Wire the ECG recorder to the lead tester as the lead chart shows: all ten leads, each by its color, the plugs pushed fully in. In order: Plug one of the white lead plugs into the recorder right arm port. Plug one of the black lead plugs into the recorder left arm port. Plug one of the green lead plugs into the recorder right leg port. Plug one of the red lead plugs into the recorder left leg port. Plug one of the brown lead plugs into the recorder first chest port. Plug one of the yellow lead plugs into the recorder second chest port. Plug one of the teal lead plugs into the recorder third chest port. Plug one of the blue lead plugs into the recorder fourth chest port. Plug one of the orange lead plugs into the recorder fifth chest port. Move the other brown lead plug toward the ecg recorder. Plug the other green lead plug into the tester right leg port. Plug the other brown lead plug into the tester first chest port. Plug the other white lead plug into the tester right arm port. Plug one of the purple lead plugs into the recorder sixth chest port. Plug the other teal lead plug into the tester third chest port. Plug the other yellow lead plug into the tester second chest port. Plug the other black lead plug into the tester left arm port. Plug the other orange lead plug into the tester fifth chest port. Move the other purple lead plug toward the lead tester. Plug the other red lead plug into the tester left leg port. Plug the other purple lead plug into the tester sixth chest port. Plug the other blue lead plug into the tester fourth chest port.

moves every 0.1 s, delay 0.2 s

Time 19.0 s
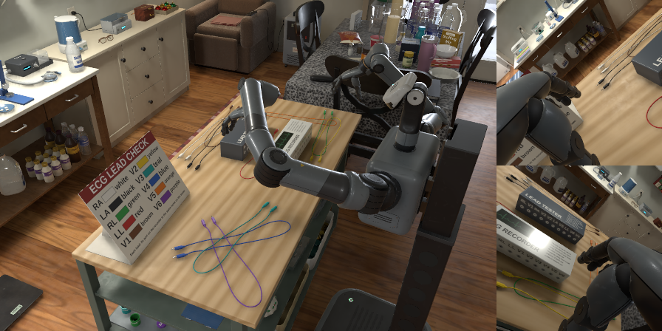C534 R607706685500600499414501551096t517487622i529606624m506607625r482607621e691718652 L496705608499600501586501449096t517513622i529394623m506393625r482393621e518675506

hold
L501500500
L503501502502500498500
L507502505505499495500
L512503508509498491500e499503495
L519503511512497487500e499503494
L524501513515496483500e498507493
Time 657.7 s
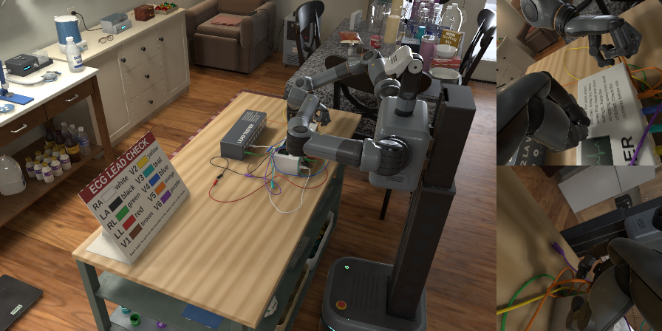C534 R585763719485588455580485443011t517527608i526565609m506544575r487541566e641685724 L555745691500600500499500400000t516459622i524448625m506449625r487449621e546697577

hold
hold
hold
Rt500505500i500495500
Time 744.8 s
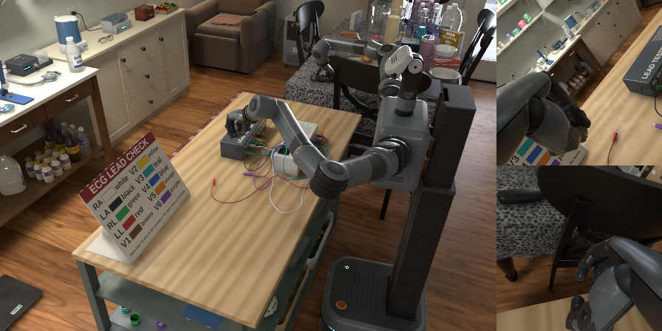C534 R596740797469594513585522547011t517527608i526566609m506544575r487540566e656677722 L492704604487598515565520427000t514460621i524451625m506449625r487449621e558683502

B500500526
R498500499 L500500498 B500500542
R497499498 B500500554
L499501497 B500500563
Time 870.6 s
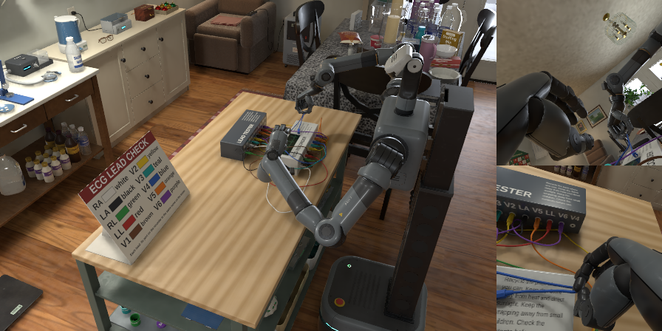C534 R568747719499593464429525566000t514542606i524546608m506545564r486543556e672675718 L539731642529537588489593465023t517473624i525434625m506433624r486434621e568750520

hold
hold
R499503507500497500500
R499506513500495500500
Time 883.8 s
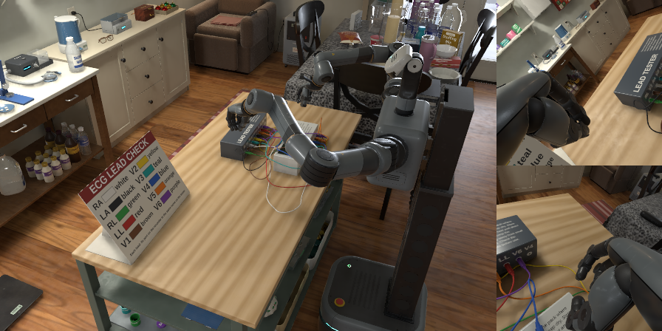C534 R562733715470594486497514599011t517527607i526566609m506544575r487541567e663675721 L493704618488598516559520422000t516458624i524447625m506448625r487448621e551678510

R498502493500534499500
R498502493500533499500
R498502492500532499500e463503497
R498503493501532499500e466496494
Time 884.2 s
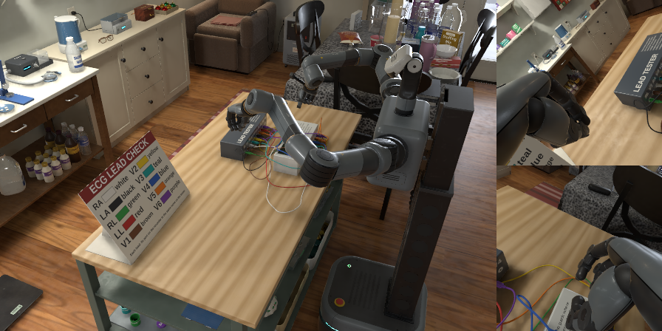C534 R561733713467595502545514588011t517527607i526566609m506544575r487541567e646679723 L493704618488598516559520422000t516458624i524447625m506448625r487448621e551678510

R497502493501532500500e468490491
R497502494500532500500e473487490 Lt500497498
R498502495500532500500e475487489
R498502495500532499500e477488488
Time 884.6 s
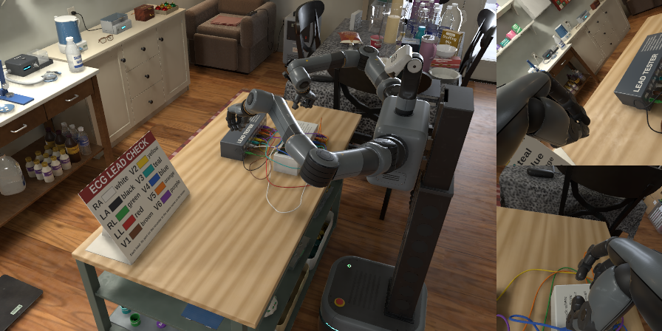C534 R561734710473595518581513557011t517527607i526566609m506544575r487541567e631678721 L493704618488598516559520422000t516458624i524447625m506448625r487448621e551678510

R497502495500533499500e479488488
R497503495500533500500e482488488
R497503496500532500500e485489489 Lt501496499
R497503496500532500500e488494491
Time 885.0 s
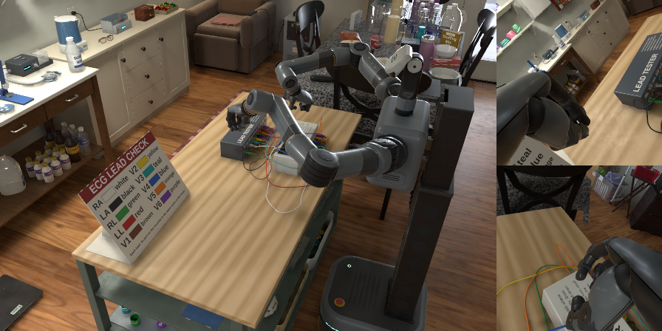C534 R560735708486595529599512511011t517527607i526566609m506544575r487541567e621673716 L493704618488598516559520422000t516458623i524447625m506448625r487448621e551678510

R497503497500533500500e491502496
R498504497500533500500
R498505497500533500500
R498504498500533500500
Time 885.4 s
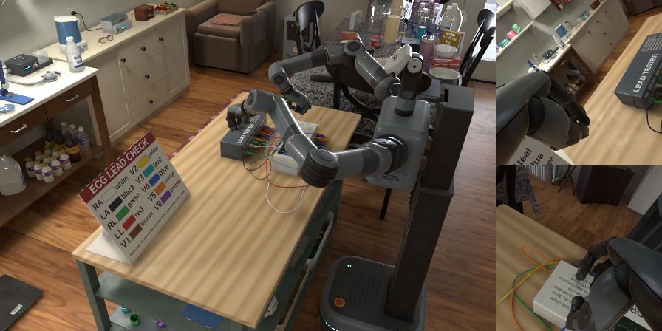C534 R559736707500595533594511468011t517527607i526566609m506544575r487541567e615670712 L493704618488598516559520422000t516458623i524447625m506448625r487448621e551678510

R498504498500532500500
R498505499500532501500
R498505499500533501500
R499505499499533500500
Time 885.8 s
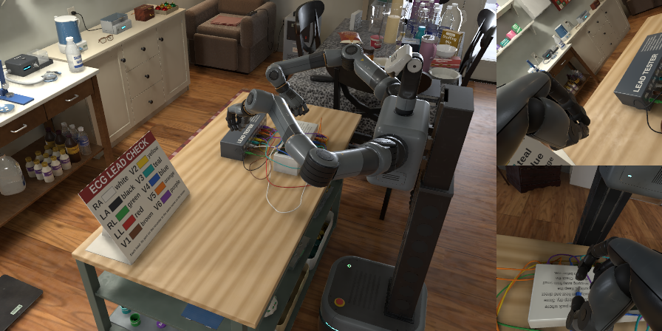C534 R558738705518594528563511423011t517527607i526566609m506544575r487541567e614675713 L493704618488598516559520422000t516458623i524447625m506448625r487448621e551678510

R499505500499533500500e517503508
R499506500500533501500
R499505499500532501500
R500505500500532500500
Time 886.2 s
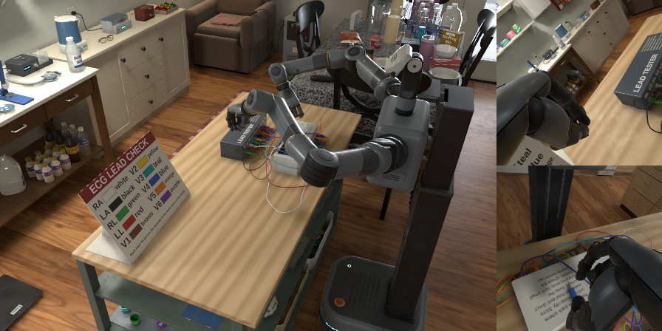C534 R558740704529594516517511402011t517527607i526566609m506544575r487541567e620677717 L493704618488598516559520422000t516458623i524447625m506448625r487448621e551678510

R501506500500533500500
R501507501500533501500
R501507501500532501500
R501507500499530501500
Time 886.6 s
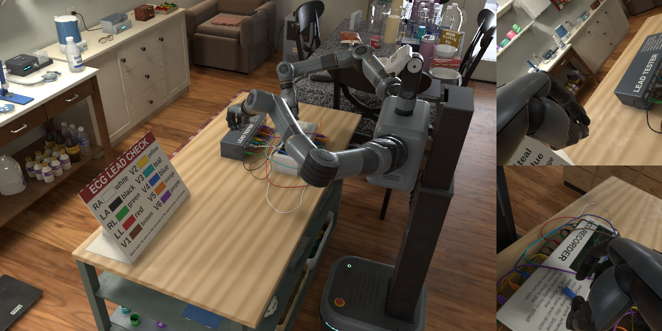C534 R558742704534594500468511406011t517527607i526566609m506544575r487541567e630678721 L493704618488598516559520422000t516458623i524447625m506448625r487448621e551678510

R501508500499525501500
R500508501500519501500 L500500500
R500506500500510501500
R500502500500503500500
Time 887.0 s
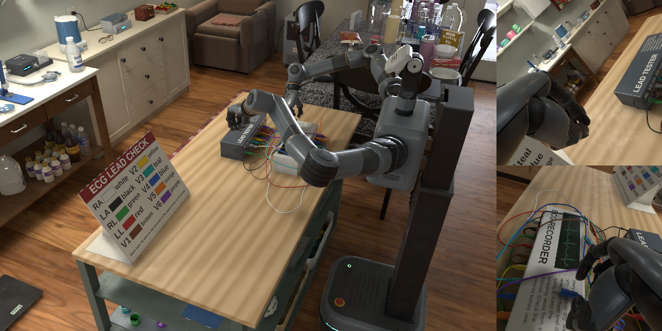C534 R558746703530594485431510429011t517527607i526566609m506544575r487541567e641678723 L493704618488598516559520422000t516458623i524447625m506448625r487448621e551678510

R500500500
hold
hold
R500502499 Li500503499
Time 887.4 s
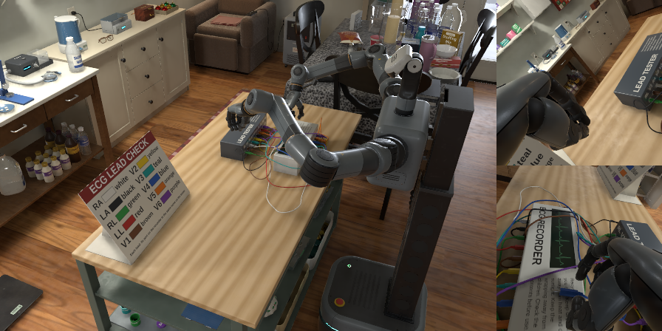C534 R558747703528594483424511435011t517527607i526566609m506544575r487541567e644678723 L493704618488598516559520422000t516458623i524447625m506448625r487448621e551678510

R500505499
R499506499
R499505499
R499505499500501501500
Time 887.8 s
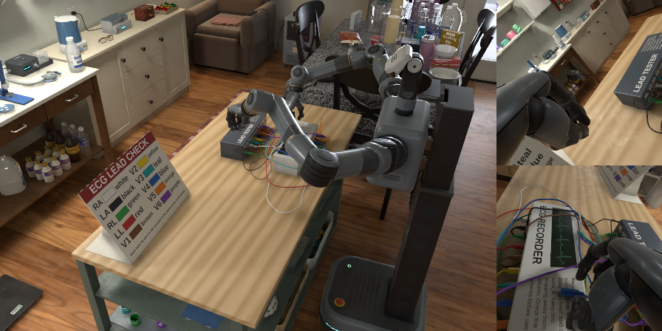C534 R558748703528594483425511435011t517527607i526566609m506544575r487541567e643678723 L493704618488598516559520422000t516458623i524447625m506448625r487448621e551678510

R499505499
R499505499
R499506499
R500506499501500500500
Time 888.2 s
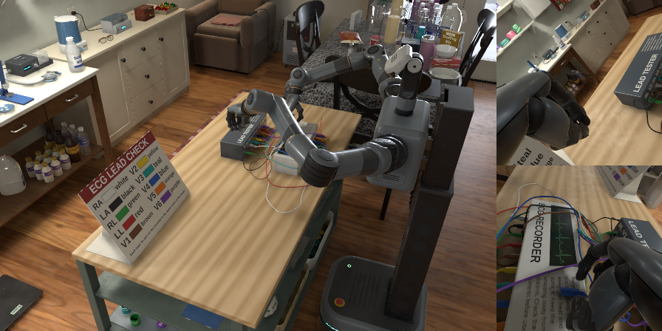C534 R557750703527595482424510436011t517527607i526566609m506544575r487541567e643679723 L493704618488598516559520422000t516458623i524447625m506448625r487448621e551678510

R500506499
R500505500
R500505500
R500505500
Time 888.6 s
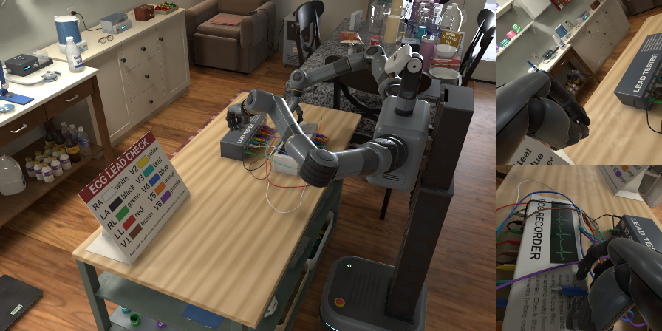C534 R557753702527595483424511436011t517527607i526566609m506544575r487541567e642680723 L493704618488598516559520422000t516458623i524447625m506448625r487448621e551678510

R500506500
R500505500
R500505499
R500505500
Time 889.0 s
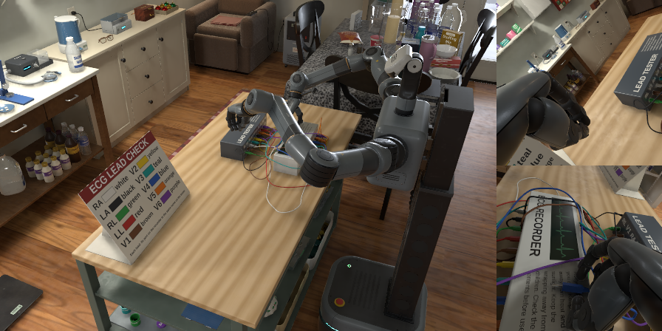C534 R557756703527595483424510436011t517527607i526566609m506544575r487541567e642680723 L493704618488598516559520422000t516458623i524447625m506448625r487448621e551678510

R500500500
hold
hold
hold
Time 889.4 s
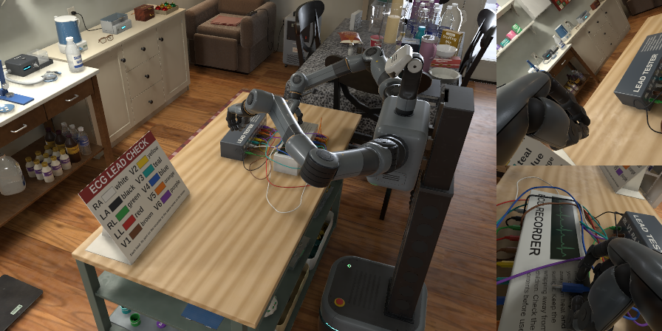C534 R556756702527595483424510436011t517527607i526565609m506544575r487541567e641681723 L493704618488598516559520422000t516458623i524447625m506448625r487448621e551678510

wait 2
Ri500499500
Rt500503500i499495500 Li500502499
R500500500499499500500t500504500
Ri499495500
Rt500503500i499495500
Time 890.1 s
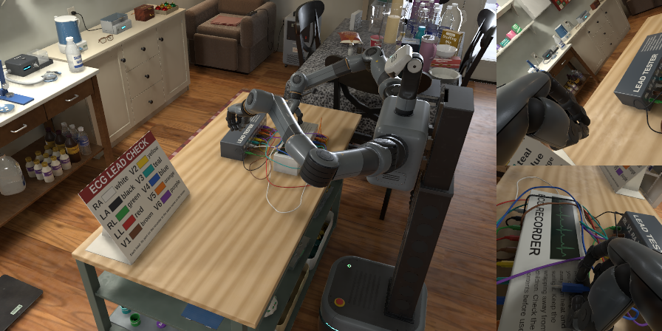C534 R556756702527595483424510436008t517528607i525563609m506544575r487541567e642681723 L493704618488598516559520422000t516458623i524447625m506448625r487448621e551678510

R501500500i499495500
Rt500502500i499495500
Rt500503500
Rt501502499i500497498r500500499
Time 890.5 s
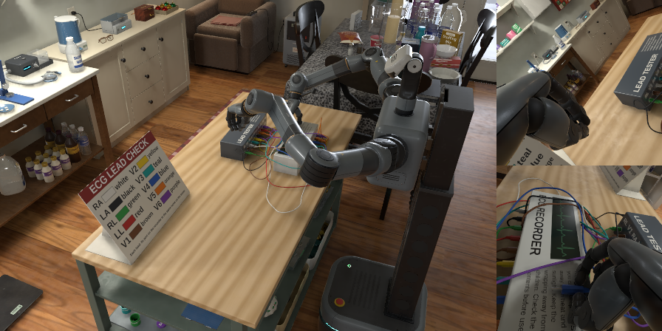C534 R557756702527595482424510435002t517532607i525557609m506544575r487541567e641681723 L493704618488598516559520422000t516458623i524447625m506448625r487448621e551678510

R500501500t501507496i499493495m500500497r500500497
Rt502512494i499488492
Rt502513494m500500497r500500497
Rt502509497i499491496m500500497r500500497
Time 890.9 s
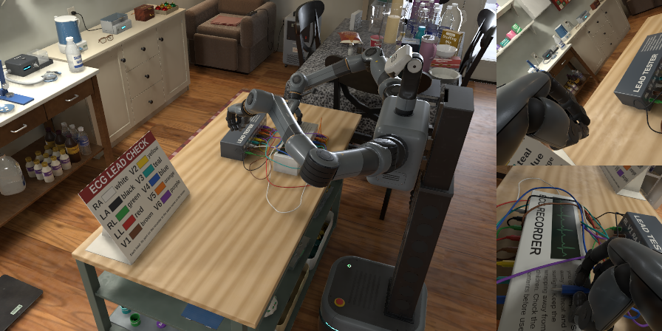C534 R557757702527595482424510435000t517533607i525555608m506544573r487541565e641681723 L493704618488598516559520422000t516458623i524447625m506448625r487448621e551678510

Rt502507498i500493497m500500497r500500497
Rm500500497r500500497
Rt502507497m500500497r500500497
R500491501500499500500m500500497
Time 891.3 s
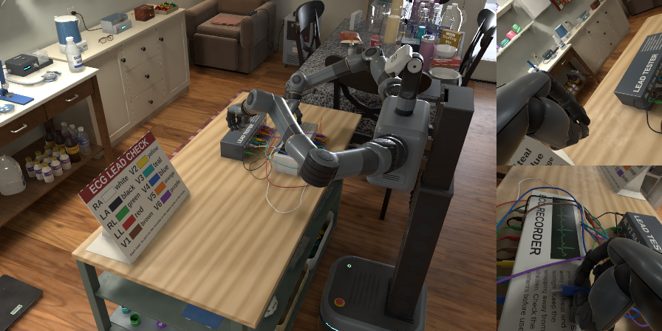C534 R557756702527595482424510435000t516533607i525554609m506544569r487541561e641681723 L493704618488598516559520422000t516458623i524447625m506448625r487448621e551678510

R499478502501497499500m500500497r500501497
R496474503502488499500
R494477503503477499500m500501498
R492482505504471498500t502509496i499492495m500501498r500501499
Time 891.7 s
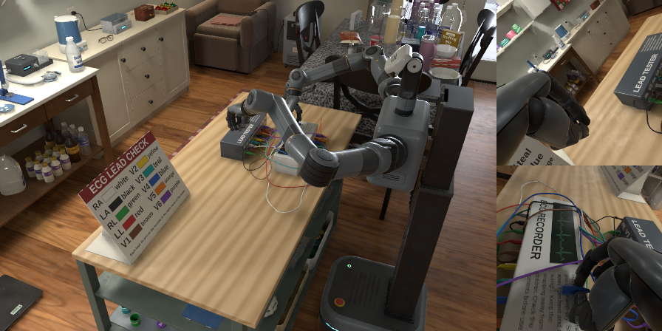C534 R556751703529595485427511432000t516533607i525554609m506544566r487541558e642680723 L493704618488598516559520422000t516458623i524447625m506448625r487448621e551678510

R492485506504468498500t503511495i499490494
R492488507504467499500t503513494i499489493
R492489508505467499500t503514493i499487492
R492491508505467500500t504516492i499486490
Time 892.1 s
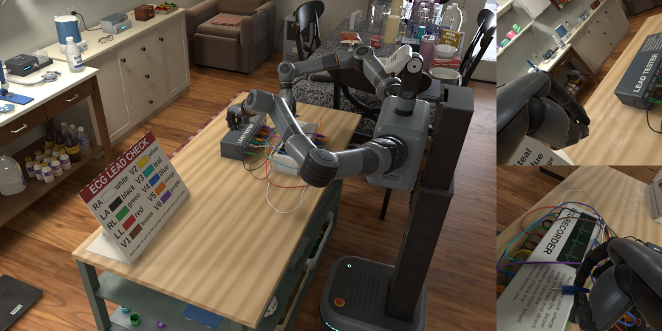C534 R553743706532595503463516408000t516534607i525554609m506545563r486542557e629679721 L493705618488598516559520422000t516458623i524447625m506448625r487448621e551678510

R492493508505467501500
R492495508505467501500e478494487
R493496509505467501500e482493488
R493497509504467502500e488495491 Lt501495499i500503499
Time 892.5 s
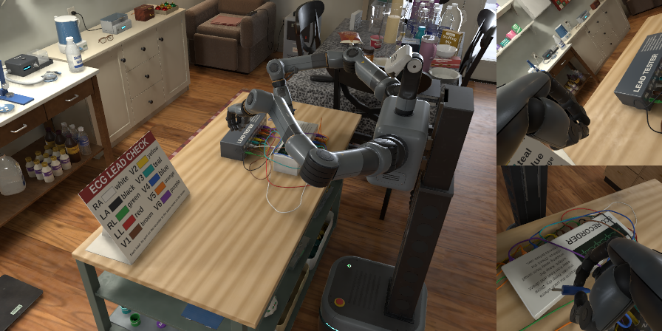C534 R550740711524594524510523403000t516534607i525554609m506545563r486543557e617679716 L493704618488598516559520422000t516458623i524447625m506448625r487448621e551678510

R493498510503468503500e492494493
R494498510503468503500t504515492 L502503511
R494499510503468504500t504511494i499489493 L503507526t501496499
R493500511502468504500t504512494 L504512542502502502500
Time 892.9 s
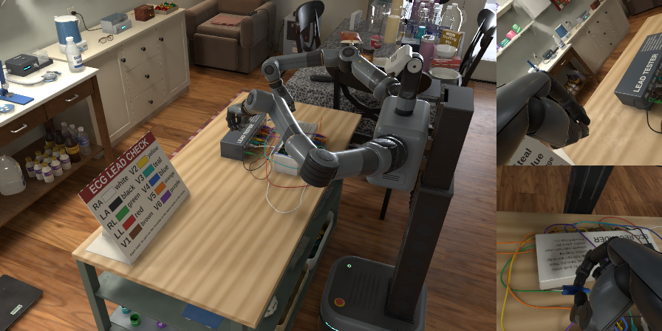C534 R546738715505593537554529421000t516534607i525554609m506545563r486543557e611676712 L493705618488598516559520422000t516458623i524447625m506448625r487448621e551678510

R493501513502468504500t503507497i499493496m500500499r500501499 L505517553504504503500
R494502512501467504500t503506497 L507521558505506503500e480515537
R494501512500468505500t503507497 L507522560506506504500e482517540
R494502512500468505500t503509496i499492495m500500501 L507522560507507505500e485520541
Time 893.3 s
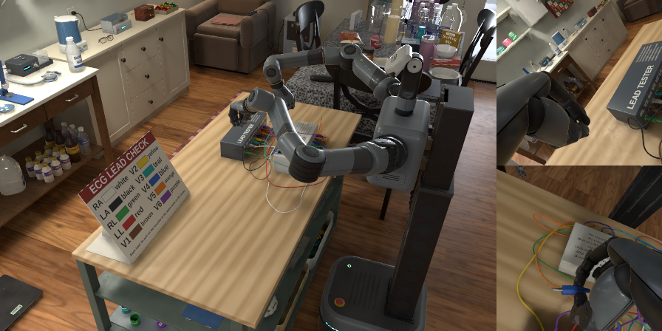C534 R542739720480591536583535456000t516534607i525554609m506545563r486543556e612674711 L494711638487597520555524420000t516458623i524447625m506448625r487448621e544682521

R494504513500468505500t503510495i499491494 L508523561507508505500e488523542
R493506513499468504500t502507497i499494496 L507524561508508504500e491527543
R493507512498467504500t502508496i499492495 L507525560508508504500e495529546
R493510512497467504500t502507497i499494496 L507527559508507504500e500530546
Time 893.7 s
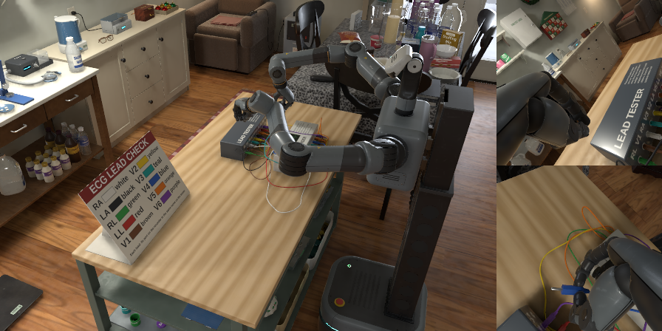C534 R539740725459589521591542499000t517533607i525554609m506545563r486543556e617672714 L497720665484594530544535417000t516458623i524447625m506448625r487448621e537690539

R494511512497468503500t503508496i500492495 L508528558509507504500i500502500e504530547
R496514510497469503500t503510495i499491494r500499501 L508531556508507503500t500497499
R496516508496469503500t502508497i499493496m500500499 L508533553507506503500i500503499
R497518506497473502500t502508496 L508533543506505502500
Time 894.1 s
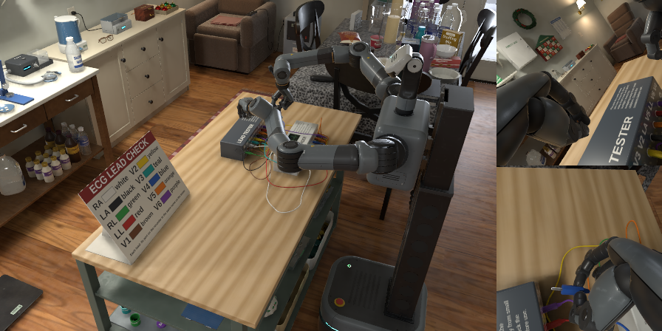C534 R535745730451587494579547540000t517533607i525554609m506545564r486543556e623673717 L500732691483589542533546417000t516458623i524446625m506448625r487448621e537701560

R498517504498480502500t502510495i499491494 L507530531504503502500
R499511502498488501500t502508497i499493496 L504520517503502501500
R500504500499495500500t502507497 L501508506
hold
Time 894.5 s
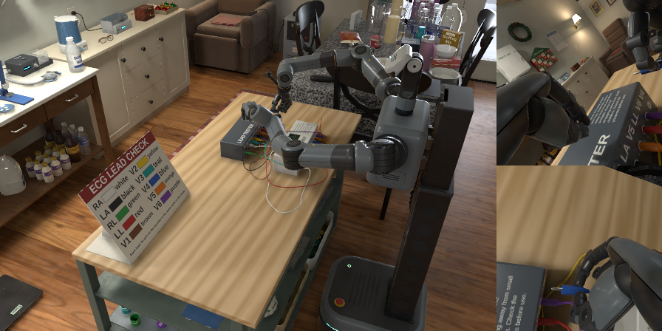C534 R534752731454585475560551562000t517533607i525554609m506545563r486543557e626678719 L503744707484586548526551418000t516458623i524447625m506448625r487448621e543712578

hold
hold
hold
R500508500499501499500 L500508500
R499516500498501498500 L500515499500500501500
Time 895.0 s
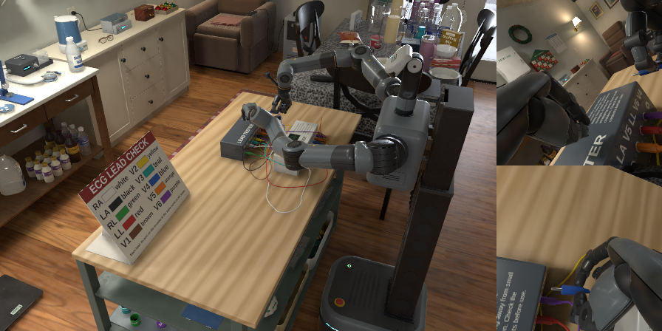C534 R534753731455585472557552564000t517533607i525554609m506545563r486543557e627678720 L504746709485585550525552419000t516458623i524447625m506448625r487448621e544713580

R498520501498501498500 L500515500
R498519501498502498500 L500512500
R499516501498502498500 L500510499
R499515500498501497500 L500512499t501493497i500505498m500502498
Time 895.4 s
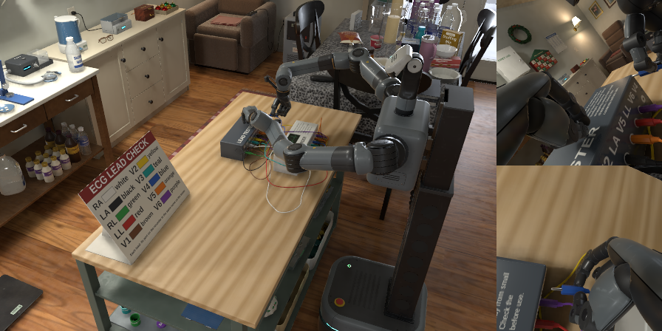C534 R534758731456585470559552562000t517533607i525554609m506545563r486543557e624681719 L504750709484585550525553419000t516458623i524447625m506448625r487448621e545717580

R498515501498501497500 L500513500t503484493i499512495m500506497
R497515502498502497500 L500513501t504476487i499518492m500509495
R497513503498502497500 L499512501
R497510502 Lt504479488i499517492
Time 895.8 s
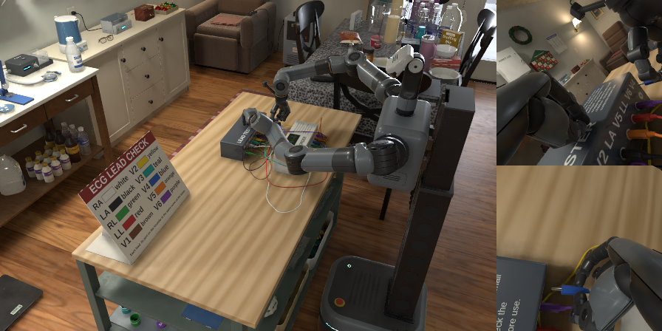C534 R533765731459586469562551559000t517533607i525554609m506545563r486543557e620685719 L504752708483585551525553419000t516453621i524446625m506447625r487448621e546719580

R497509502499501499500 Lt504481491i499516493m500509496r500504500
R496507503 Lt503485494i499514495m500507497
R496504503 Lt503490497i499511496m500506498
R495502503 Lt502493497i499510496r500498499
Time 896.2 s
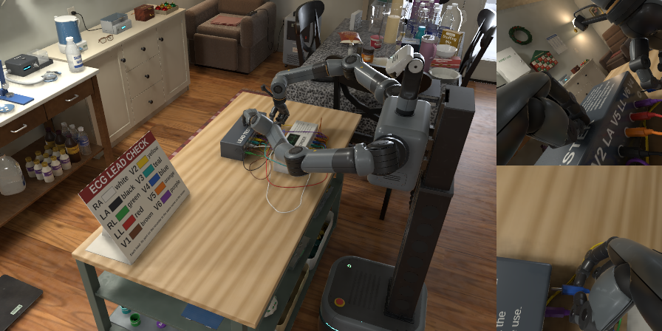C534 R533769731461586468565550557000t517533607i525554609m506545563r486543557e617688718 L504753708483584551525553419000t516451620i524446625m506447625r487449621e546719580

R494502503 Lt503492496i499512495m500506497
R494502503 Lt503491496r500497500
R496502503 Lt503489496i499513495m500507497
Rt503509496i499492495m500500501 Lt503488496i499514495m500507497
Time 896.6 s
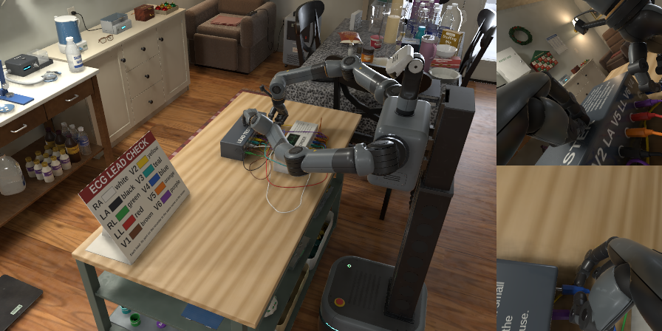C534 R531770732461586468565550557000t517533607i525554609m506545563r486543557e616689717 L504752708484584551525554419000t516451621i524445625m506446625r487450620e546719580

Rt504511495i499490494 Lt503487495
Rt504512494i499489493 Lt503487493i499514494
Rt504514493i499488492 Lt503490495i499513495m500507497
R498502502t505516492i499485490 Lt503488493i499514494
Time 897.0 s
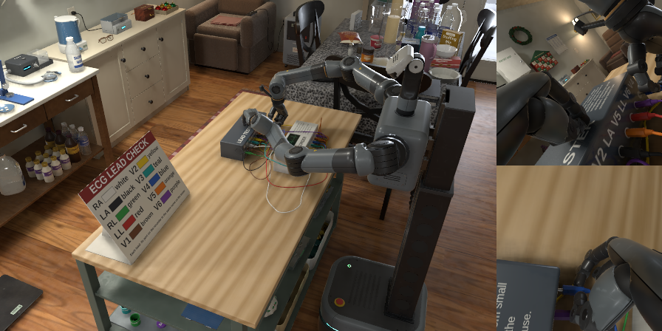C534 R531770732461586468565550557000t516534607i525554609m506545563r486543557e615689717 L504752708483584551525554419000t516451621i524445626m506446625r487449621e546719580

R501503501500499499500t504512494i499489493m500500499 Lt503485492i499515494m500508496
R502503501t503507497i500493496r500501499 Lt503485491
R499502502499500499500 Lt503487494i499512495m500507497r500504500
R496502503 Lt502492497i499510496m500505498
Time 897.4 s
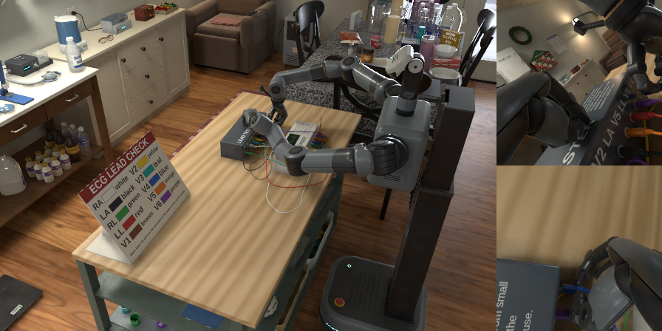C534 R531770732461587468565550557000t517534607i525554609m506545563r486543557e615689717 L504753708484585551525553419000t516451620i524446625m506446625r487449621e546719580

R495502503 Lt502496500i499507498m500504499
R496502502 Lt501500501i500505498m500503499
R496502502t502508496m500500501 Li499507498r500496500
Rt503510495i500491494r500499501 Lt502499500i499508497m500504498
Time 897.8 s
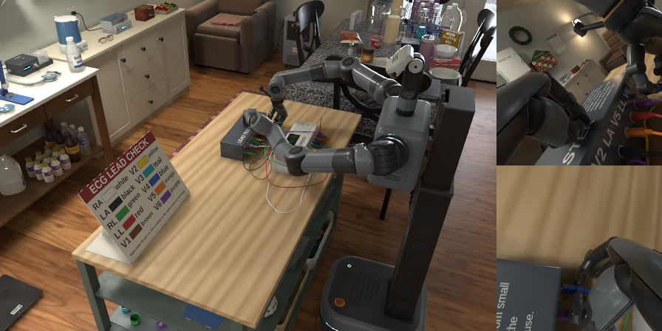C534 R531770733462587467565550557000t517533607i525554609m506545563r486543556e614690716 L504753708483584551525554419000t516451620i524445626m506446625r487452621e546719580

Rt503512494i499490493 Lt502497500i499509497m500505498
Rt503513494i499488493 Lt502496499i499510496
Rt504516492i499486491 L499512503t502495498m500506497
R496502503500500500500t504517491i499485489 L499514503t502496498m500505497
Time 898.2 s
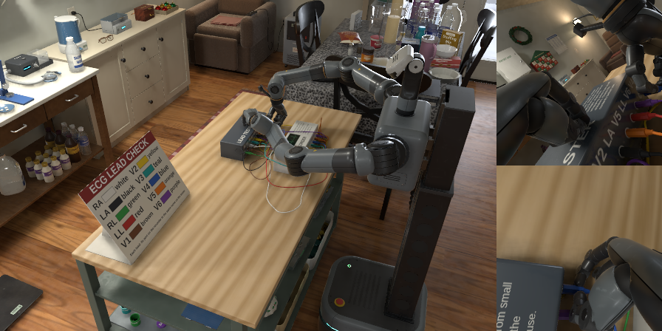C534 R530770733462587468565550557000t517534607i525554609m506545564r486543556e614690716 L504752708483584551525554419000t516451621i524445626m506446625r487449621e546719580

R493502503t505518491i499483489 L499515503t502494497i499511496m500506497
R491502503 L499515503t502494497
R490502504t505517491 L499516503t502495499i499510497m500506498r500504500
R489502504 Lt502500501i499507498m500504499
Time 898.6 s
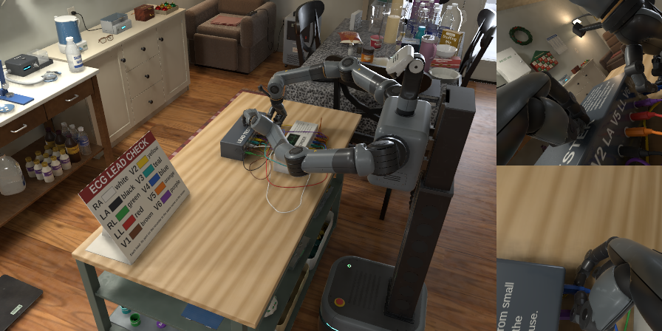C534 R530770733462587468565550557000t516535607i525554609m506545564r486543557e613690716 L504753707483584551524554419000t516450620i524445626m506445625r487448621e546720580

R488502504
R488502505 Lm500505498
R487502505
R488502504
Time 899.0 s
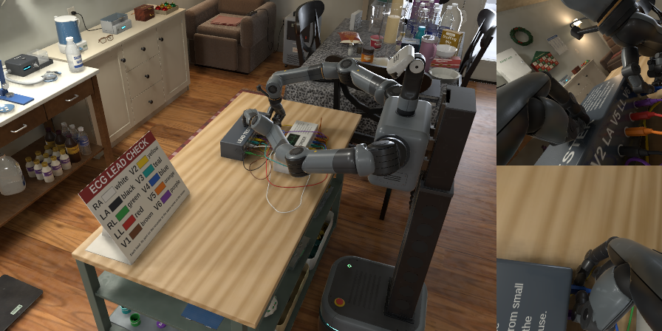C534 R528770733462587468566550557000t515536607i525555609m506545564r486543557e611691715 L504753707483584551524554420000t516450621i524444626m506445626r487452621e546720580

Rt506515492
hold
R490501502 L498516503
hold
